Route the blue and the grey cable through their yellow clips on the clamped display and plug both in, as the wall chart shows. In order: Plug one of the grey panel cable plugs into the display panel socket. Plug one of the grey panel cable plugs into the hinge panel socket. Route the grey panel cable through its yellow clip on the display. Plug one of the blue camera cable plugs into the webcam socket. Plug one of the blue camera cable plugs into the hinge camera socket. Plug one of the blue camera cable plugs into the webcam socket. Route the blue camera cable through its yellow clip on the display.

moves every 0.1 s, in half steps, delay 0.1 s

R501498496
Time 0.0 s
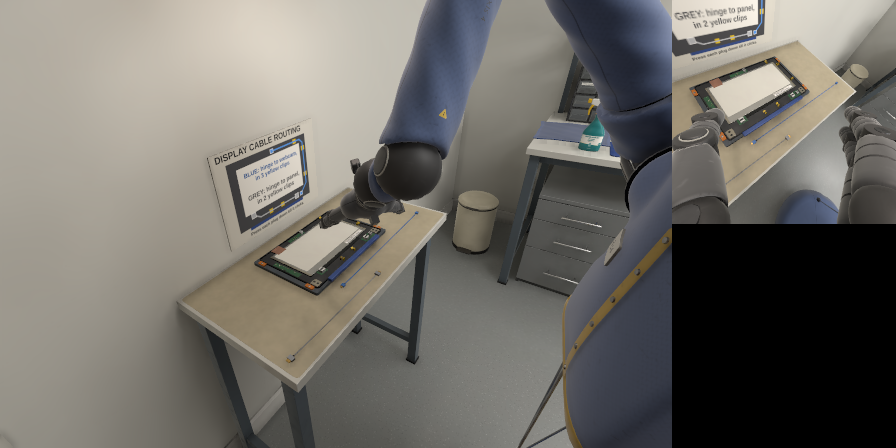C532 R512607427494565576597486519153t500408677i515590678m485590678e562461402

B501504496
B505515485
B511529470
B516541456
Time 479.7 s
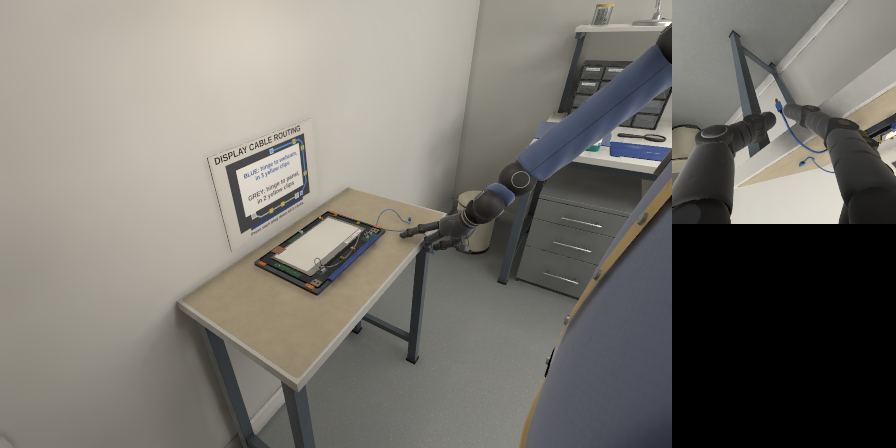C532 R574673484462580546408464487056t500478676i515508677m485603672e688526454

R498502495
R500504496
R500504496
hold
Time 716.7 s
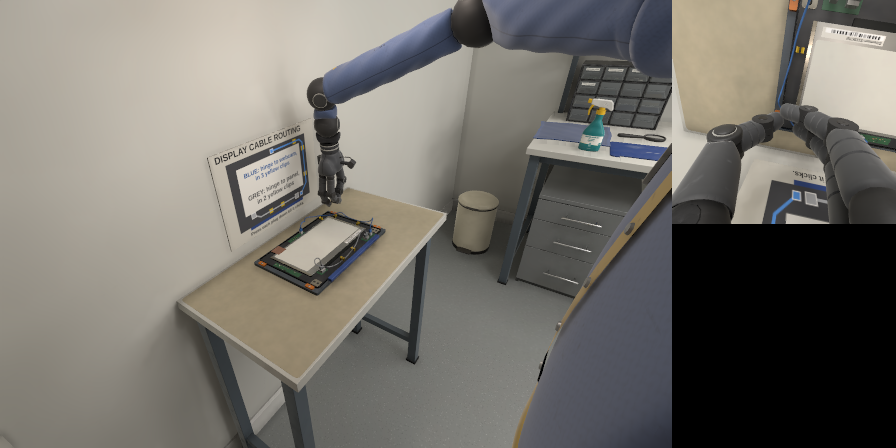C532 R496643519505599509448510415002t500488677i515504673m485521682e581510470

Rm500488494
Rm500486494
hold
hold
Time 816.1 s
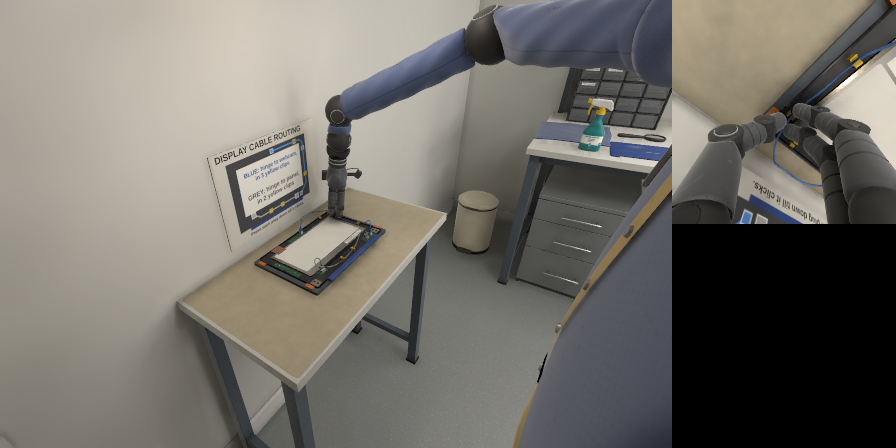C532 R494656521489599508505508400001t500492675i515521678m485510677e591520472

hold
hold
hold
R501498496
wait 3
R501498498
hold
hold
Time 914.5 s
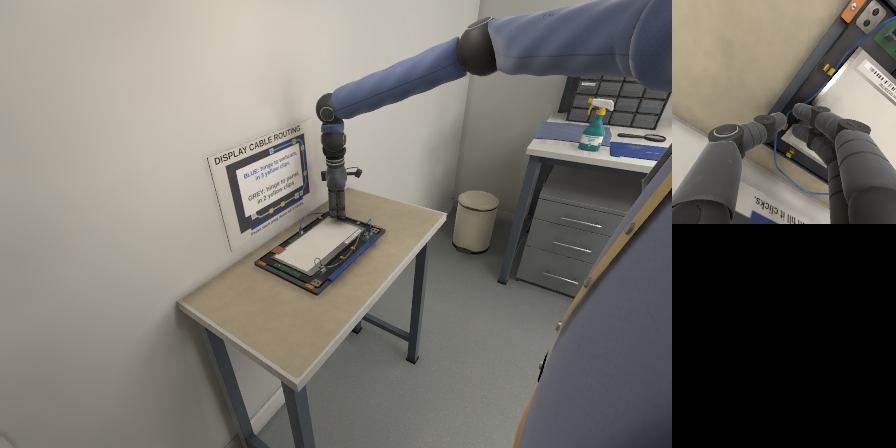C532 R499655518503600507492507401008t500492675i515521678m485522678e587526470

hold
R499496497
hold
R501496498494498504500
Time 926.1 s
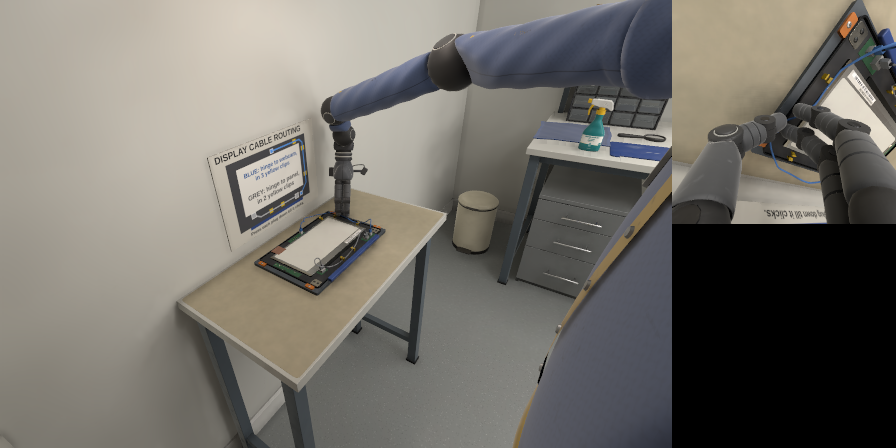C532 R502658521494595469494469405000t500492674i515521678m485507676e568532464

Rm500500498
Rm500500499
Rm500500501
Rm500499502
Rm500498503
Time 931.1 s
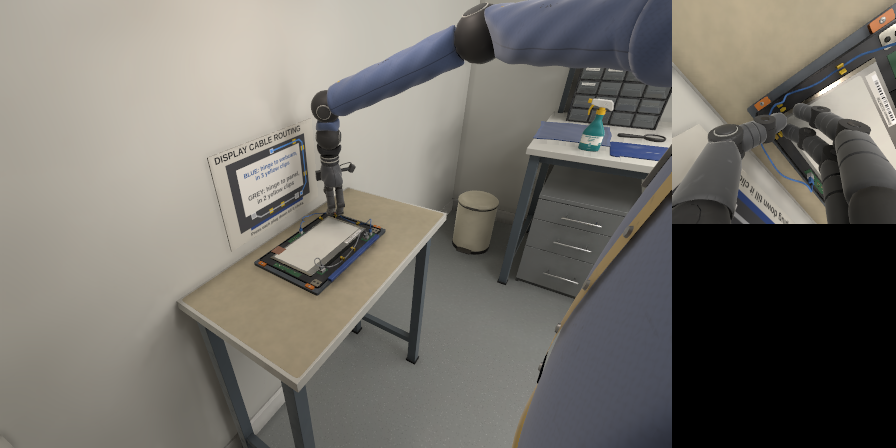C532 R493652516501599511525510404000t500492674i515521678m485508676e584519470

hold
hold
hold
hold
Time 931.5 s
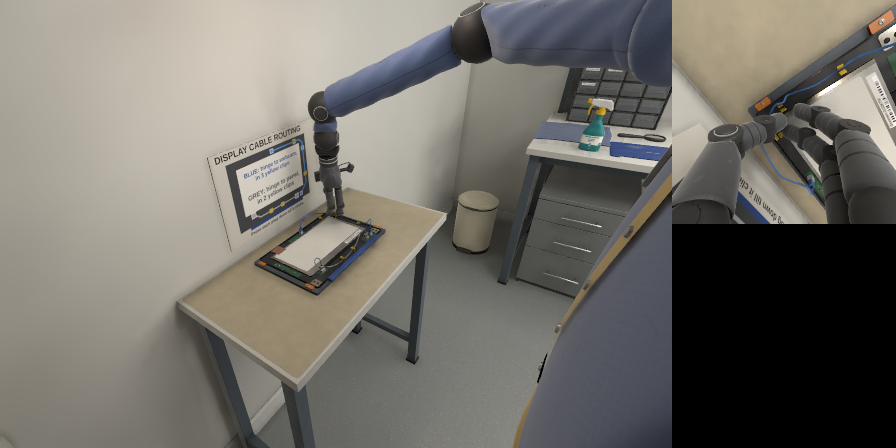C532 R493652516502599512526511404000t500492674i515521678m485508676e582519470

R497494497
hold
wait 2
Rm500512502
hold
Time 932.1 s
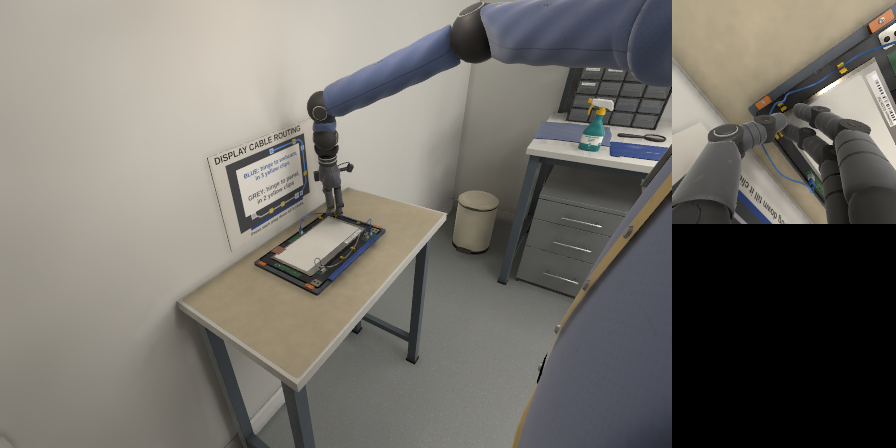C532 R493652516502599512526511404000t500492674i515521678m485509676e581518470

hold
hold
hold
hold
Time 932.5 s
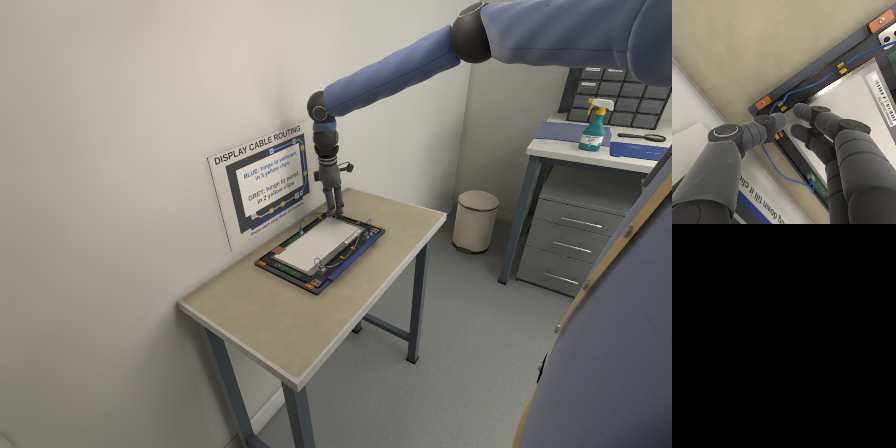C532 R493652516502599512526511404006t500492674i515521678m485520678e581518470

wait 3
R506496502490506505500
R510498508477512508500
R515498512470514512500
R515498510470512512500
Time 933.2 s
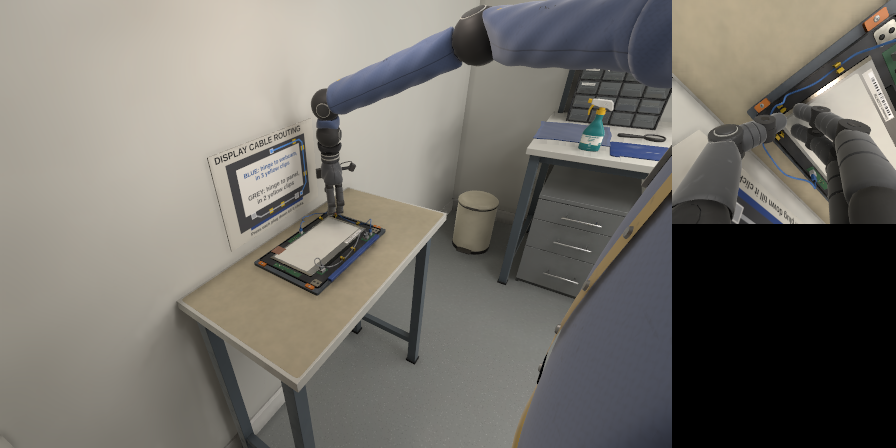C532 R494652517499600501520502402006t500492674i515521678m485520678e583520470

R515498510472512513500
R513498510472514513500
R513500510470514512500
R513500510470514512500
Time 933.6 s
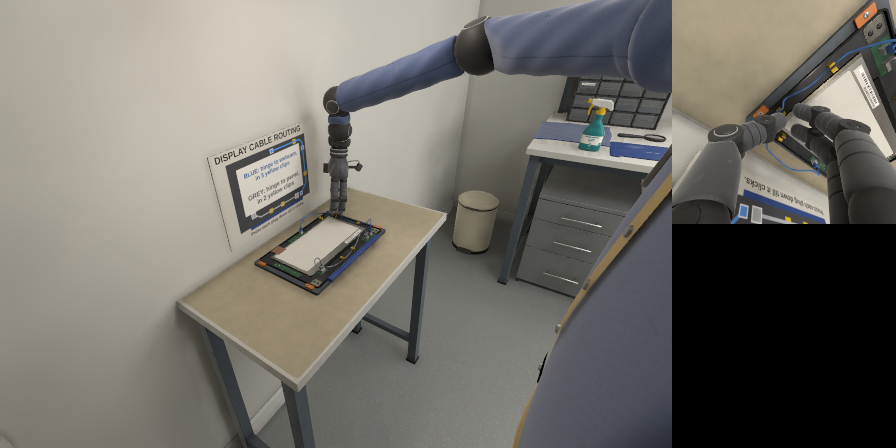C532 R496652520489598481512482402006t500492674i515521678m485520678e585525470

R513498510470512512500
R516500508472512513500
R512500507474512511500e422542468
R514504503477510508500e417540466
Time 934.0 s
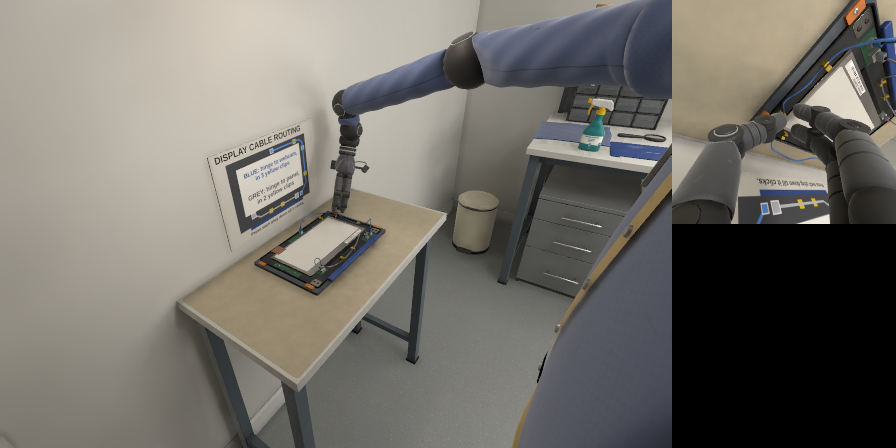C532 R499653522478590462505462407006t500492674i515521678m485520678e578532468

R506500500484508507500e431538469
R506504496490506505500e453536478
R507508494
R505510491498500499500
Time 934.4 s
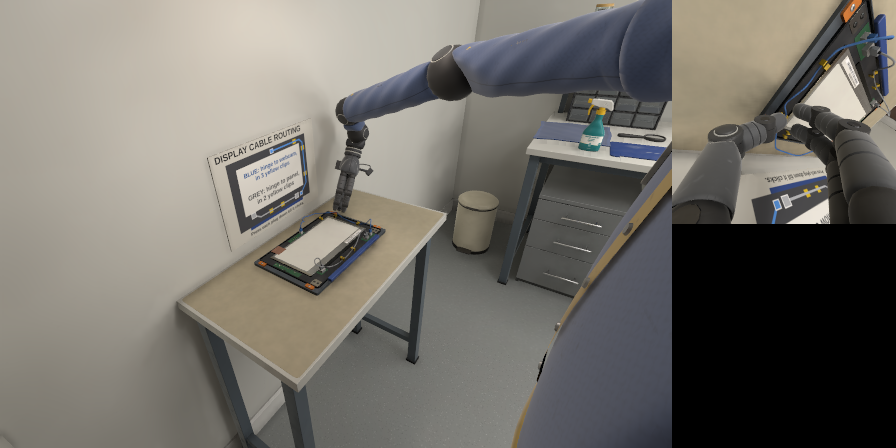C532 R500654524472584454502452412006t500492674i515521678m485520678e569538463

hold
hold
hold
hold
hold
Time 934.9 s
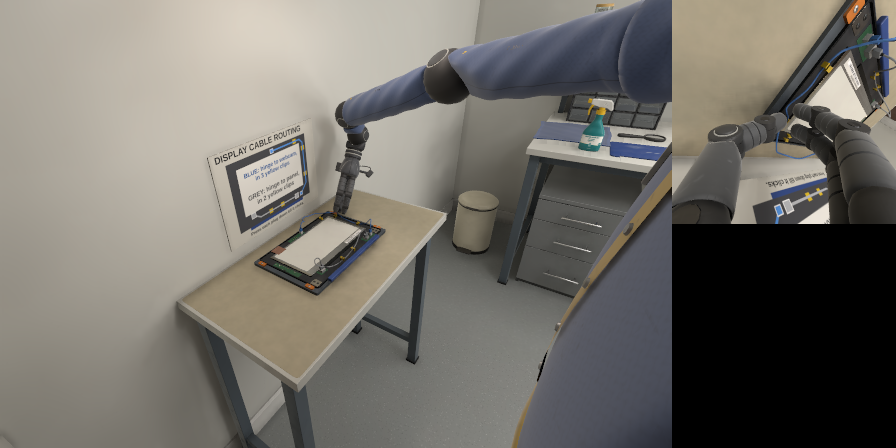C532 R500655523472584453502452412006t500492674i515521678m485520678e566539462

hold
R504498489
hold
R505496491
hold
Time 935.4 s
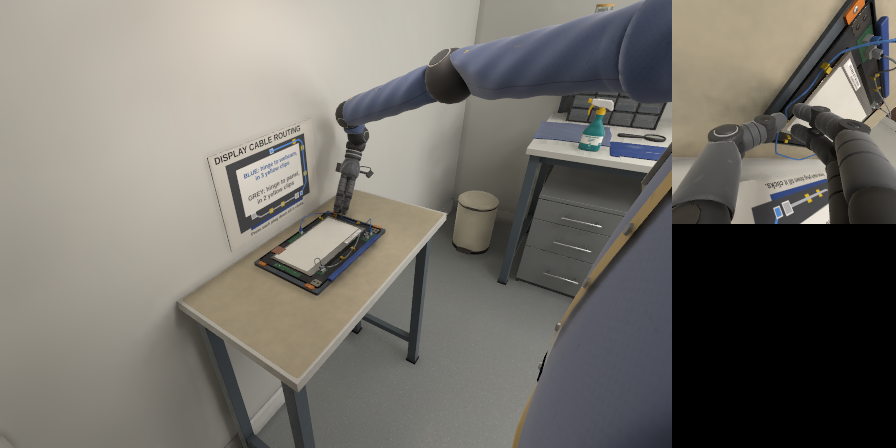C532 R500656523472584453502452412006t500492674i515521678m485520678e567539463

hold
R503500493
R503504493
R503508493
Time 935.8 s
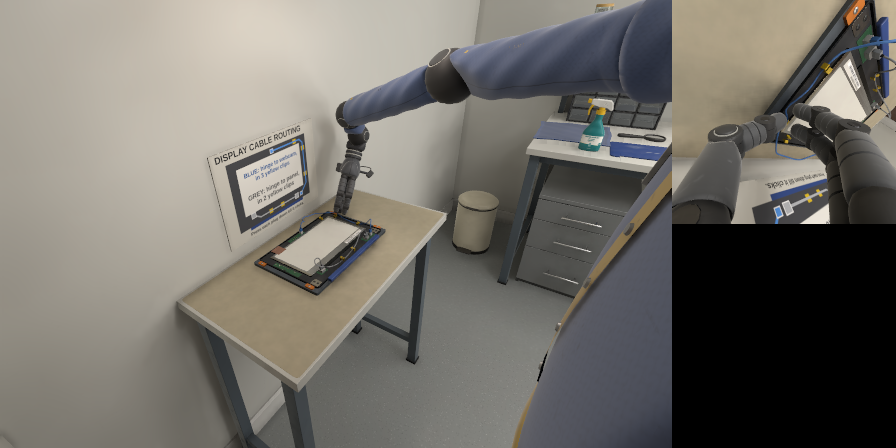C532 R500656523472584453502452412006t500492674i515521678m485520678e567539463

R501508492
R500504489
hold
R502496490
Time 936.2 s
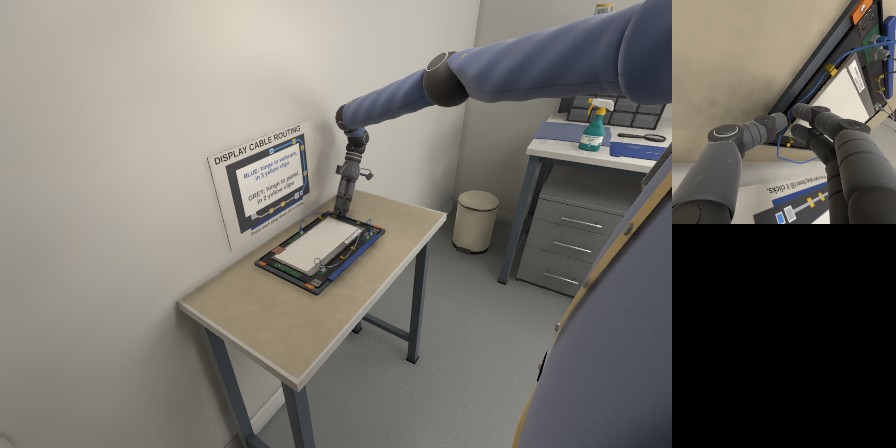C532 R500658523472584453502452412006t500492674i515521678m485520678e566541462

hold
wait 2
R500496489503500499500
R498494489506500496500
R499490487509500493500
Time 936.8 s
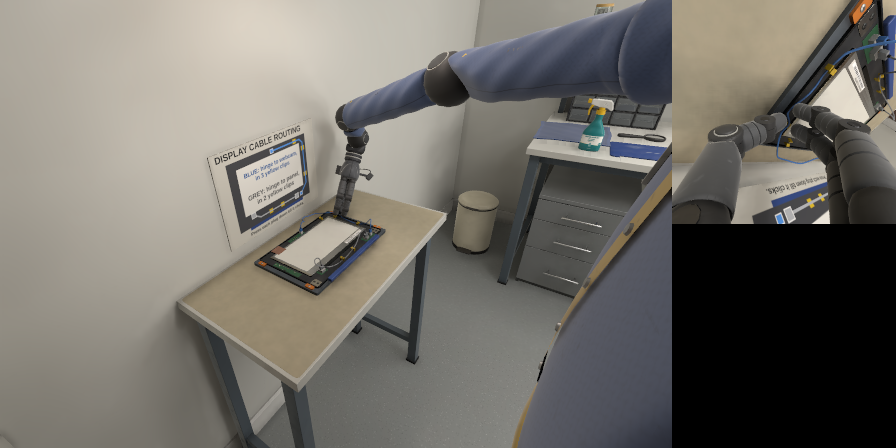C532 R500658522473584454502453412006t500492674i515521678m485520678e567540462

R497488486510502491500t500501500e514486508
Rt500503500
R500492489503500499500t500504499
Rt500503499
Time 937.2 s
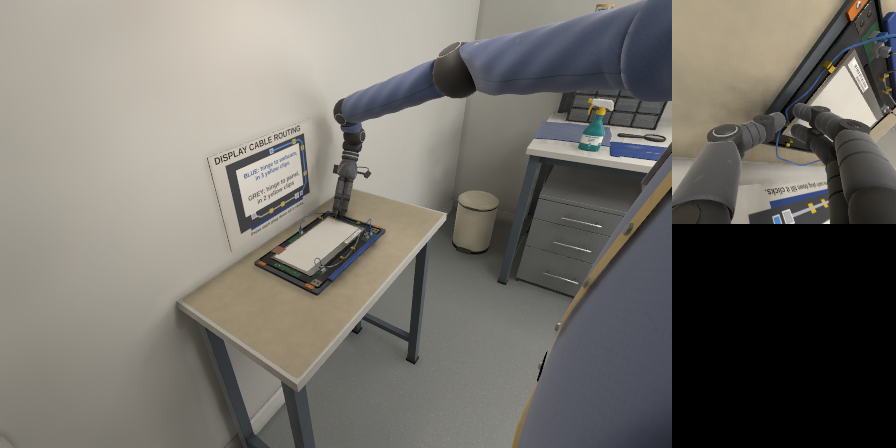C532 R499657522477588459499458409006t500492675i515521678m485520678e572536465

Rt500500499
Rt500499500
Rm500490500
Rm500486497
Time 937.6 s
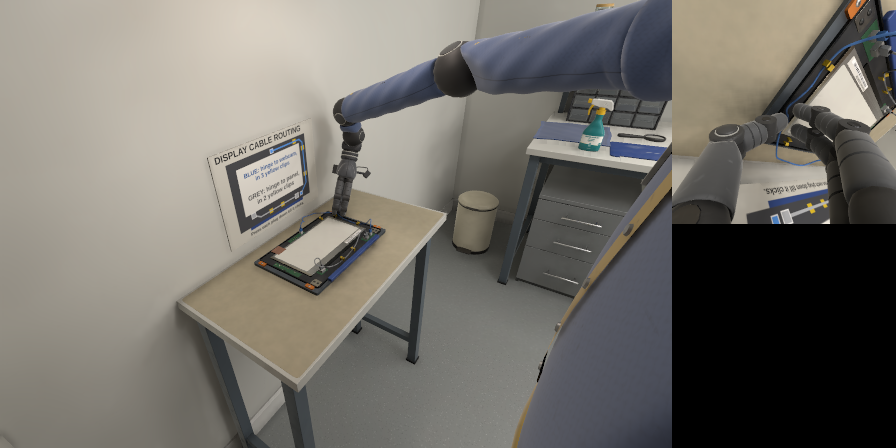C532 R499657522477588459500458409004t500493674i515521678m485519679e573536465

Rt500499500
hold
R503498493
hold
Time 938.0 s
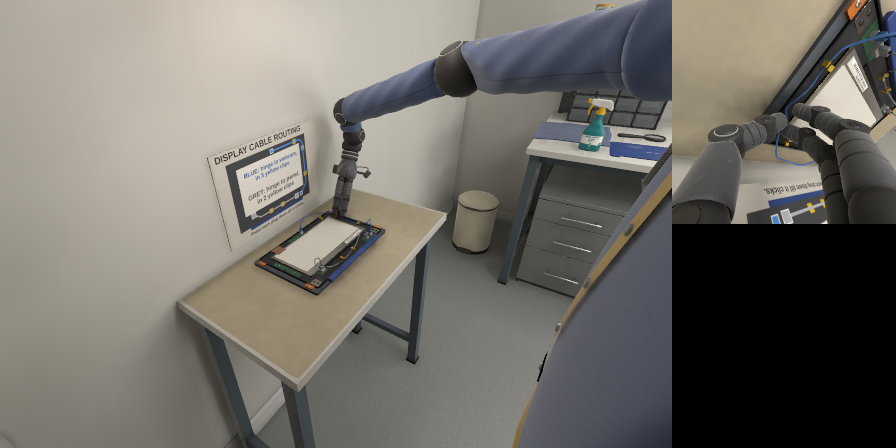C532 R499657522476588459500458409000t500492674i515521678m485508676e573536465

hold
hold
hold
hold
R503496493
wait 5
R499494491507500492500
R495492490514500486500
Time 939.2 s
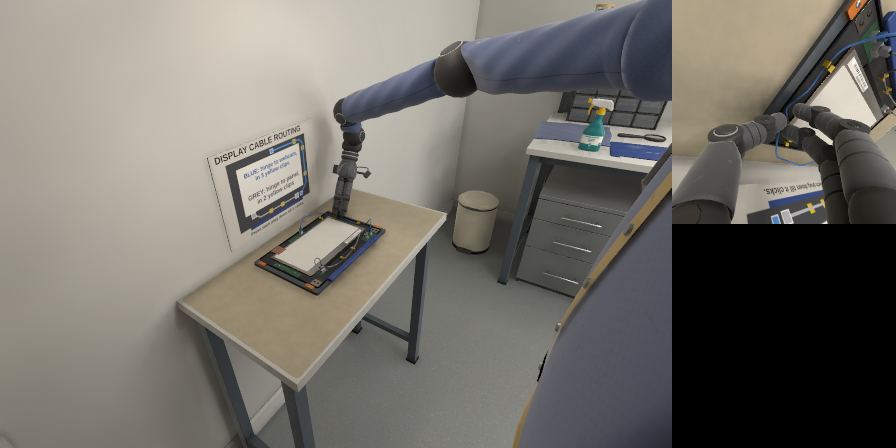C532 R499657522478589461499459409000t500492674i515521678m485508676e573536465

R492488486520500482500
R492490488520500482500
R495490492513500488500
hold
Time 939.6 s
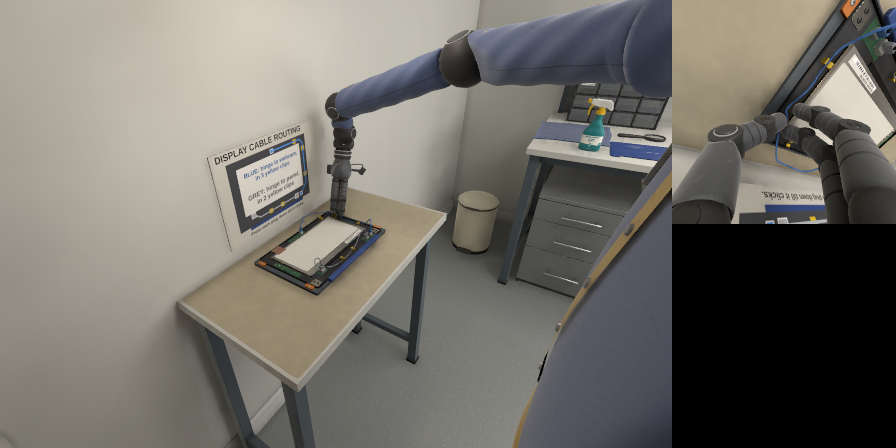C532 R497655521488595471495470405000t500492674i515521678m485508676e576531467

hold
hold
R501496496
hold
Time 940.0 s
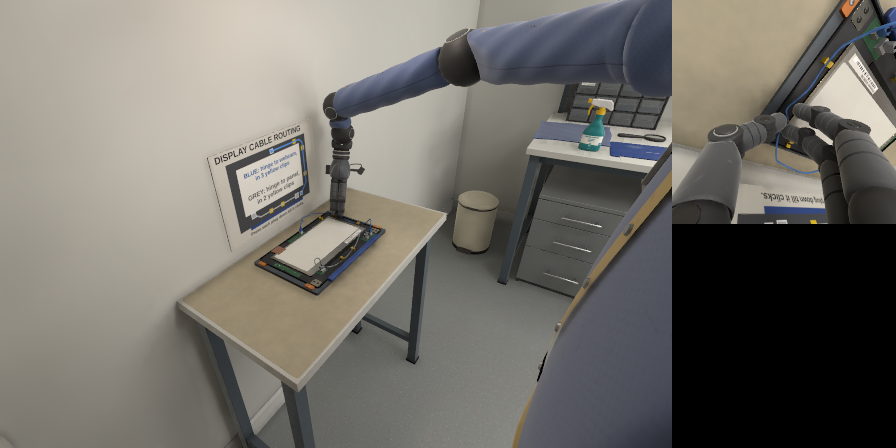C532 R497656521489595472495471404000t500492674i515521678m485508676e575530467

R500494496502496501500
R499494497506488502500
R496494499507482505500
R496494500505480504500
R496494500506480502500
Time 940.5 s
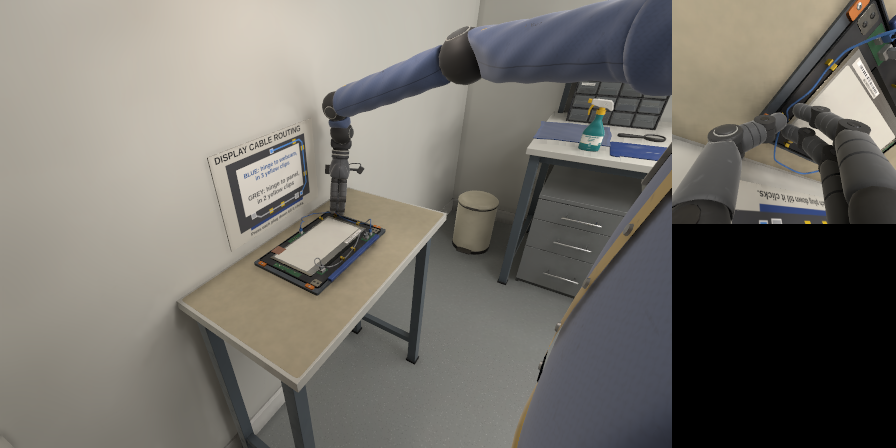C532 R497655521489596474503474404000t500492674i515521678m485508676e576529467

R494494500507480503500
R496494499507482505500
R496494499507482505500
R498494499506484502500
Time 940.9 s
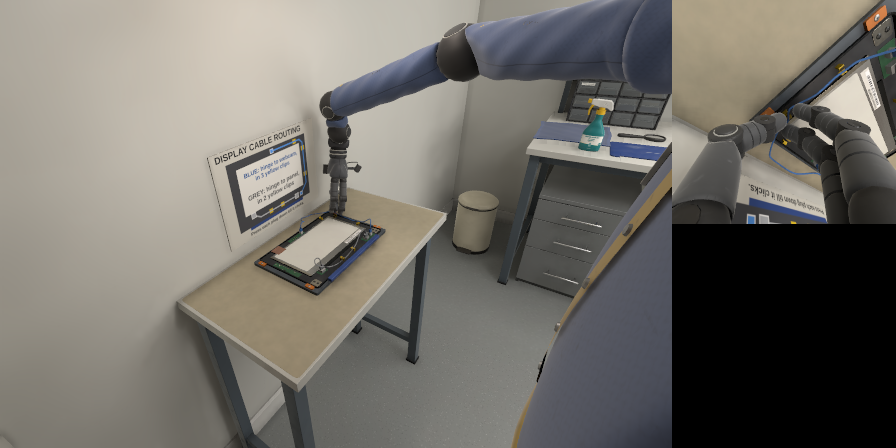C532 R495655522490597476517478404000t500492674i515521678m485508676e574527467

hold
hold
hold
hold
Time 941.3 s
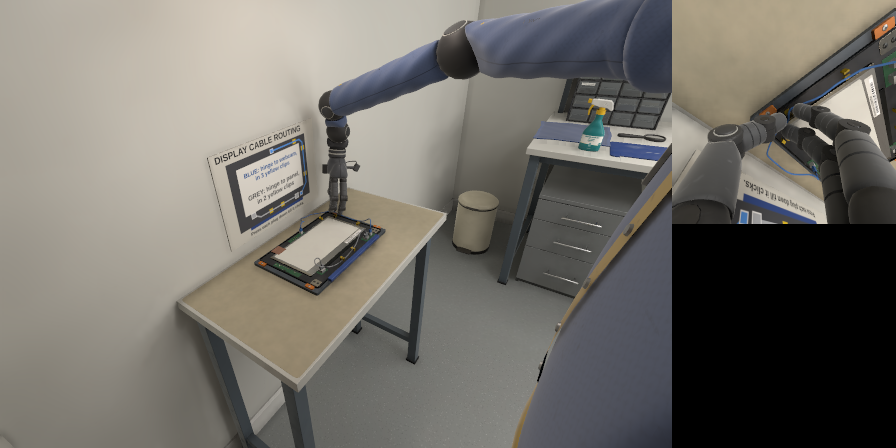C532 R495654523491597478524480405000t500492674i515521678m485508676e574526467

hold
R501496498
hold
hold
hold
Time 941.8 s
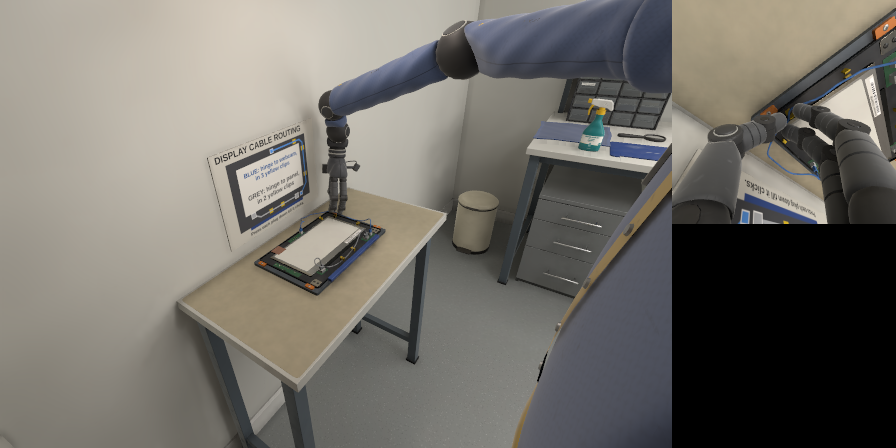C532 R495654523491597478524480405000t500492674i515521678m485508676e573526467

R500496496501498503500
R496496499503494503500
R496496500502492505500
R494494500502494505500
R496496500502494505500
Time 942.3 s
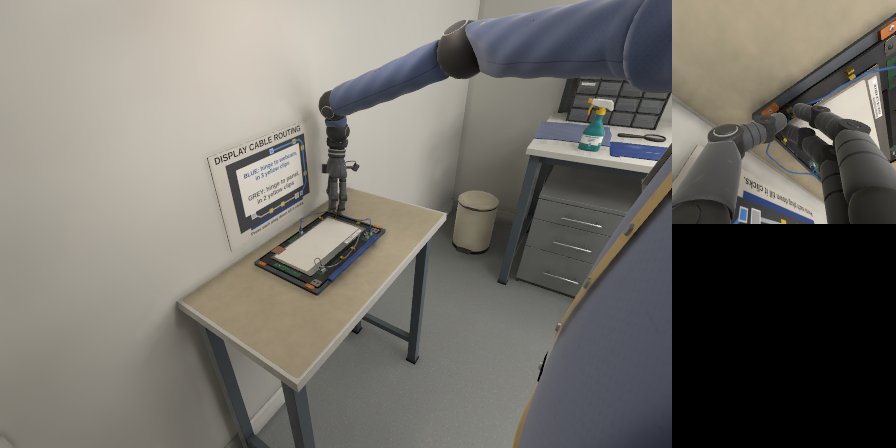C532 R494654523490597478528482406000t500492674i515521678m485508676e574526467

R496494500503494503500
R498496499501496503500
hold
hold
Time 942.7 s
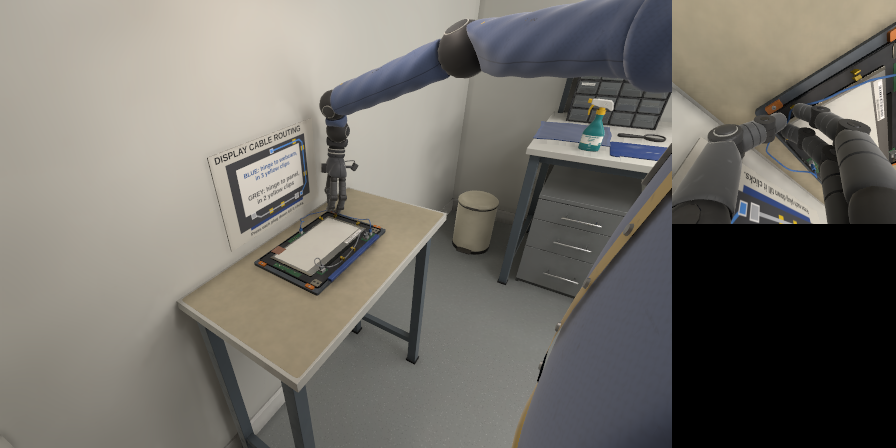C532 R493654524488597479532484407000t500492674i515521678m485508676e575526467

hold
R499496497502500501500
R498496499503498503500
R496496500
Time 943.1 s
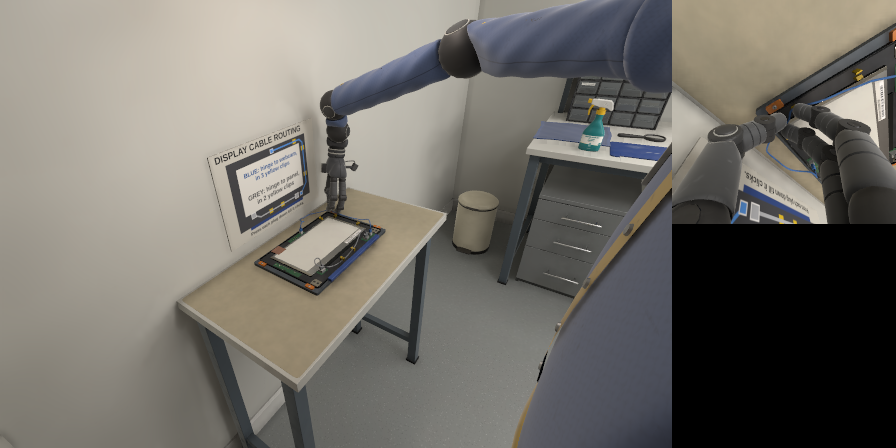C532 R493654524487597480532485407000t500492674i515521678m485508676e575526467

R496496499500498504500
hold
R503496499502500501500
hold
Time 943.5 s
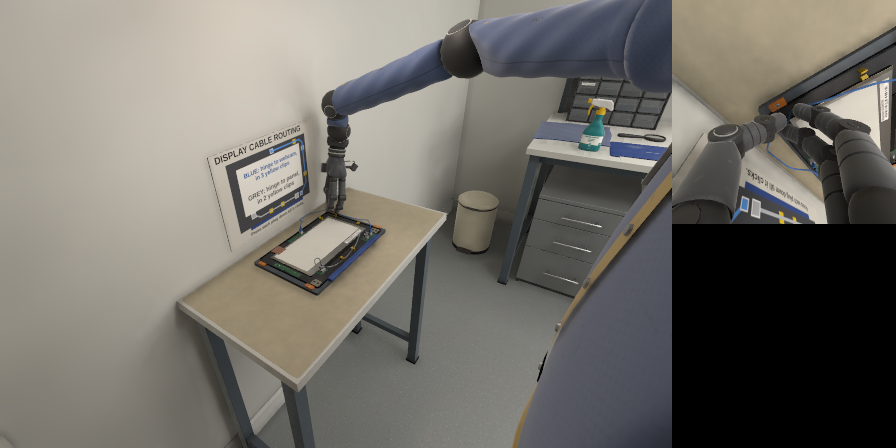C532 R492654525485597480534486407000t500492674i515521678m485508676e576526468

hold
R498496495501500503500
R497496497
hold
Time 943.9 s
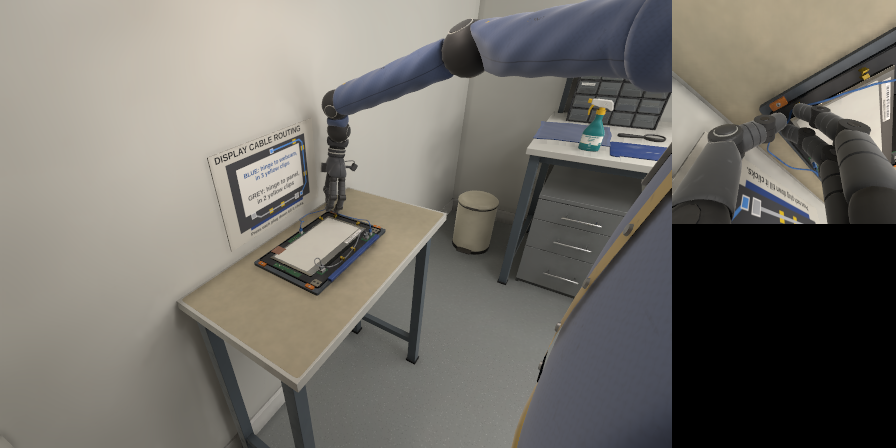C532 R491654525485597481534487407000t500492674i515521678m485508676e577526468

R499496497
hold
hold
R499496497501502503500
R498496499
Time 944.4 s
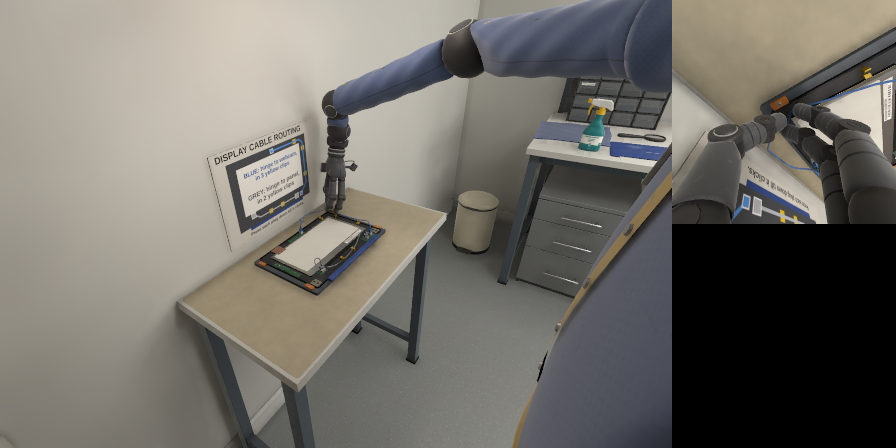C532 R491654525484597481534487407000t500492674i515521678m485508676e577526468

hold
hold
hold
R499498497
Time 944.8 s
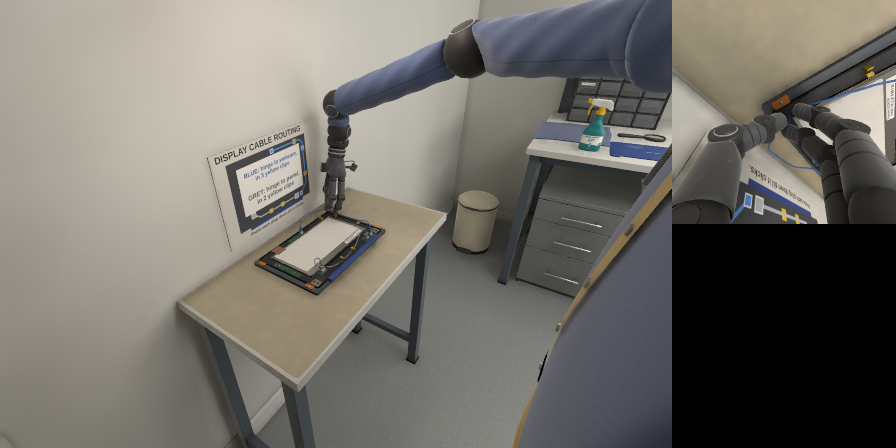C532 R491654526483597481533488407000t500492674i515521678m485508676e578526468

R498498499501500503500
hold
hold
hold
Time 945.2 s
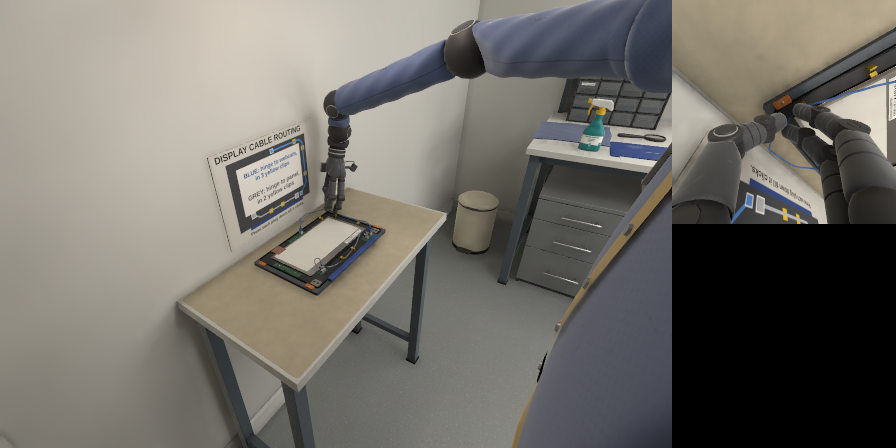C532 R490654526482597482533488406000t500492674i515521678m485508676e578526468

hold
R499496497
R498496499502500501500
R499496497
hold
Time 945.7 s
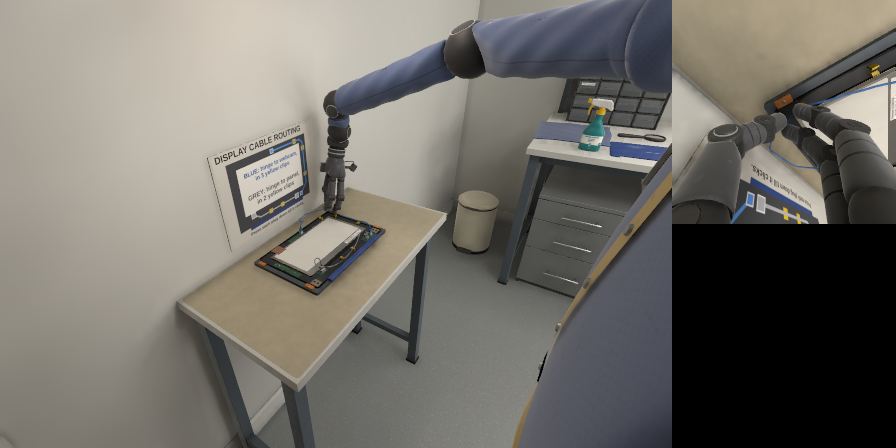C532 R490654526482597482534489406000t500492674i515521678m485508676e578527468

hold
hold
R505496493501504498500
R507496492500508496500
R508496490498510495500
